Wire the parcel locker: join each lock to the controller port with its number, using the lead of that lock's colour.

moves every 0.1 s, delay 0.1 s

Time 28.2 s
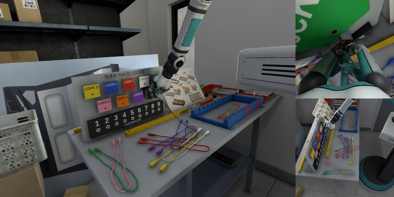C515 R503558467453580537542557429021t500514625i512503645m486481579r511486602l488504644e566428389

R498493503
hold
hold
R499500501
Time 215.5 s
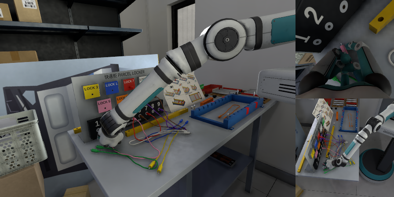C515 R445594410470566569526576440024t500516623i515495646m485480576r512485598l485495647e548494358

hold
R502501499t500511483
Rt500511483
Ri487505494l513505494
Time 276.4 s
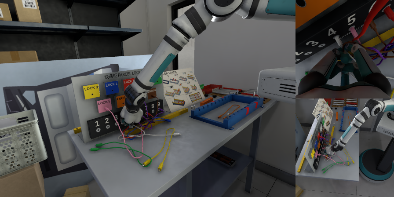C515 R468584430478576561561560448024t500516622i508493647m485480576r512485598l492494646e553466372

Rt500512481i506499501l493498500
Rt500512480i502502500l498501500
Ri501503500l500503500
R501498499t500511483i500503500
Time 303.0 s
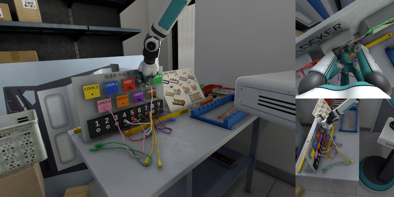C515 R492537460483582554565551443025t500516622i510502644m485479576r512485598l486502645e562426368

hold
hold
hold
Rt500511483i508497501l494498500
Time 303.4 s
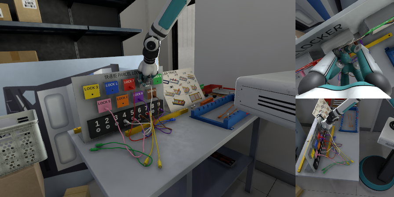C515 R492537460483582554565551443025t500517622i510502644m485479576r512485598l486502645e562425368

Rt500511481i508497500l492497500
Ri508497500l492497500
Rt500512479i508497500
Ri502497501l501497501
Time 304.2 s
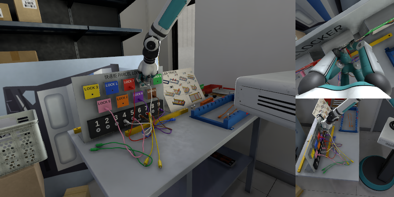C515 R492537460483582554565551443025t500516622i517497646m485479576r512485598l483496646e562425368

Rt500512480i492497500l502499500
Rt500512479i494496500
Ri499496501
R501499500t500511482i505495502
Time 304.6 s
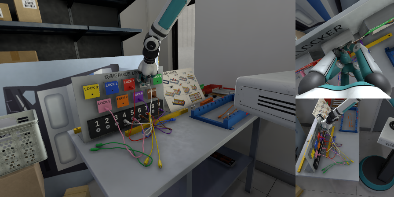C515 R492537460483582554565551443025t500516621i510496646m485479576r512485598l484496647e562425368

R502499499t500511483i510495502
R505501495502501501500i509497500
R508502491504501502500i509498500
R510503488504500503500t500512480i505501500l501501499
R508502491t500512479i499502500l501502499
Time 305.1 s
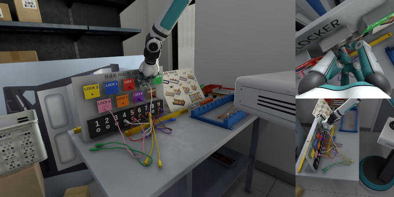C515 R493538458482580557563554444025t500516623i518493646m485479576r512485598l484495647e563424367

R504500496501500501500i496502500l501503499
Rt500511482l502504499
Rt500511483i497501500l503503499
hold
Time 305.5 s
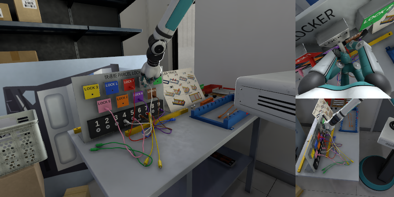C515 R495539456480579558562556446025t500516621i517495646m485479576r512485598l484496647e564423366

R502499498l504500499
R503500496501500501500t500512480l503499499
R506501493503500501500t500512479l503498498
R508502491503500502500l502498498
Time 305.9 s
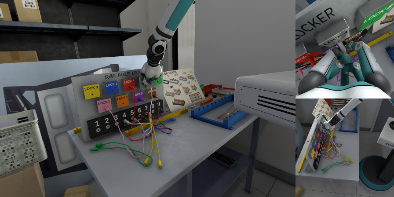C515 R495539455480578559562557446025t500516622i516495646m485479576r512485598l485496647e564422365

R506501493502499502500t500511483l500498499
Rl498500500
R501499499l498501501
hold
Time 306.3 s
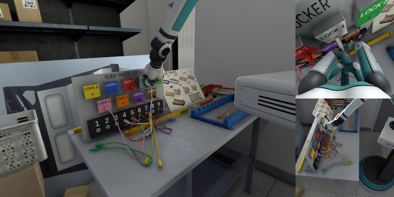C515 R497540453477576561561560448025t500516622i515495646m485479576r512485598l486494645e565421364

Rt500512480i492502499l508503499
Rt500512479l508503499
Ri492502499l508503499
Rt500511482l508503498
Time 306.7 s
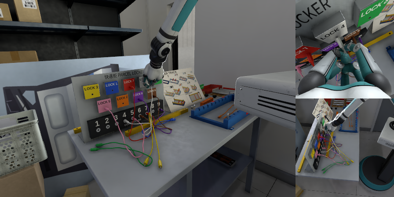C515 R497540453477576561561560448025t500516621i510497646m485479576r512485598l490497646e565421364

Rt500511483i495502499l508503498
Ri492502497l508502498
Ri489502496l510503496
Rt500512480i487502494l512503493
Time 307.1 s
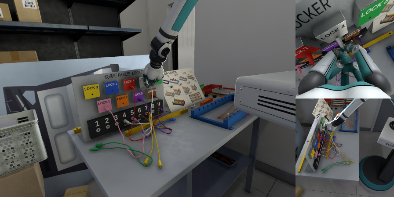C515 R497540453477576561561560448025t500516623i509498647m485479576r512485598l492498648e565421364

Rt500512479i485501492l514502491
Ri485500491l512500493
hold
hold
R500497501
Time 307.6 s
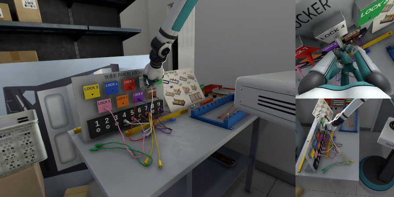C515 R497540453477576561561560448025t500516621i507498647m485479576r512485598l491498648e565421364

R498495503
R497493505
R496491506
R495492507
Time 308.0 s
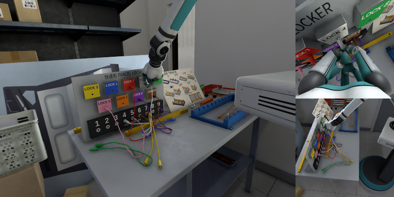C515 R496538454478576561562559448025t500516621i507502646m485479576r512485598l491502647e565421364

R494494508
R494496509
R494496509
R493496510t500511481i497488499l505488498
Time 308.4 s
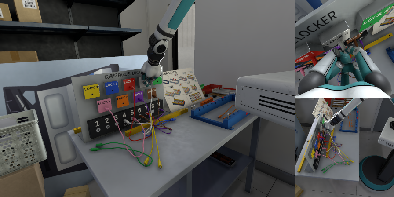C515 R495537456478577560562559448025t500516622i507506645m485479576r512485598l491506646e564422365

R492495511i498486499l505488498
R492496512t500512479i500486500l506488497
R492496512502500501500i499486501l507488498
R493495511t500511482i499486503l507488500
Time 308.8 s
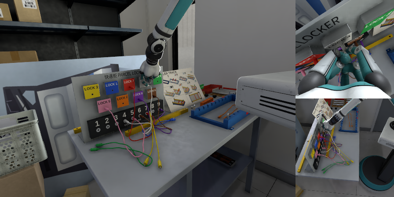C515 R493536457478577560562559447025t500516621i510503644m485479576r512485598l490510643e563423366

Rt500511483i493489500l508489501
R501499502i494497500l506493500
Ri492498499l504496501
Rt500512481i493500499l504497500
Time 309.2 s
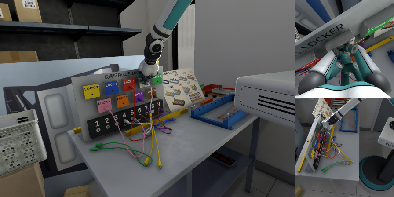C515 R491535459478576561561560448025t500516622i506496646m485479576r512485598l494497646e563424366

Rt500512479i496501499l502500499
R501500500i499501499l501500499
R501500500t500511483i500500499
Ri500500499l502500499
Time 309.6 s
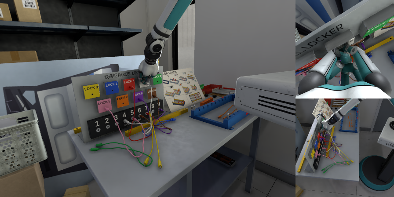C515 R491535459478576561561560448025t500516621i505498646m485479576r512485598l493498647e563424366

Ri500500499
Rl501500499
Rt500512480
R501499501t500512479l502500498
R501499502l503500497
Rt500511483l505500497
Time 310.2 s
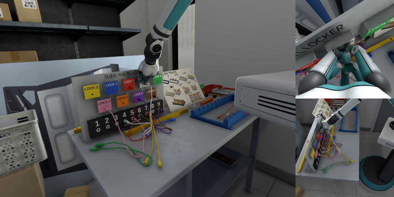C515 R491535460478576561561560448025t500516621i506498646m485479576r512485598l493499646e563424366

Ri499499500l506499497
Ri498499500l508499497
Ri498498499l510498496
R501499501t500512480i497497499l511498496
Rt500512479l512497495
Ri497498499
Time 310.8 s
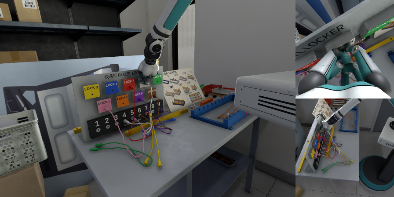C515 R491535459478576561561560448025t500516622i507499646m485479576r512485598l494499646e563424366

Rt500511483i498499499
R502499502l511496494
Ri498500499l510496493
Ri498500499l508495494
R502499501t500512480l506495495
Rt500512479
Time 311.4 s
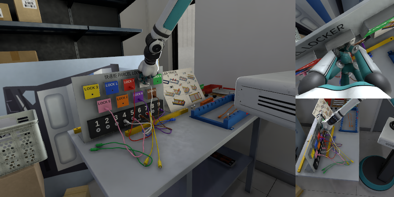C515 R491535459478576561561560448025t500516623i507499646m485479576r512485598l494497645e563424366

R502498501500500500500l507497497
Rt500511483l507499498
Rl507500499
R502499501l508501498
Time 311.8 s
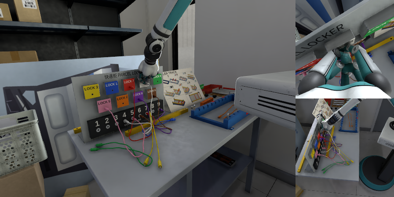C515 R491535459478576561561560448025t500516622i507498646m485479576r512485598l494497645e563424366

Rt500507490i504498500r500498497l502499500
Rt500512480i508496501r500498495l492496501
Rt500512479i506497500l492496501
Ri508496501
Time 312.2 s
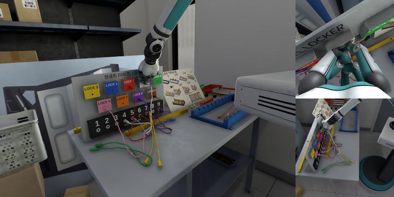C515 R491535460478576561561560448025t500516621i512497646m485479576r512485598l492497645e563424366

Rt500511482i509494501l492496500
Ri510493502l492496500
Ri511492504l492495500
Ri508492505l488494504
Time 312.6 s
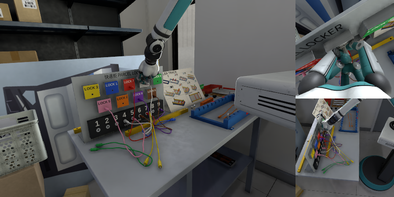C515 R492536460478576561561559448025t500516622i517496645m485479576r512485598l487495644e563424366

Rt500512480i501493503l488494506
Rt500512479i495494501l495497504
hold
Rt500511483i497500501l506500501
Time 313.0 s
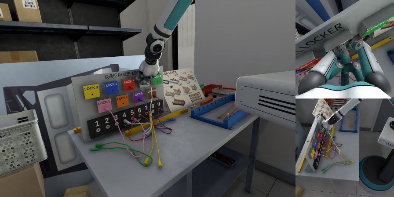C515 R492536459478576561561559448025t500516621i516495646m485479576r512485598l481494646e563424366

Ri499501501l509499500
Ri501500502l510498500
R502500498t500511481i503498502l509495499
R506502494i504496502l504492500
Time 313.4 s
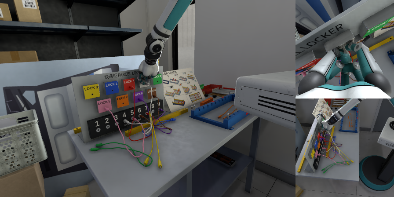C515 R491536459478576561562559448025t500516623i514497647m485479576r512485598l490497646e563424366

R508503491t500512479l497492500
R510503490i501499499l492496500
R509503491t500511483i499501499l490504501
R505502494l493505501
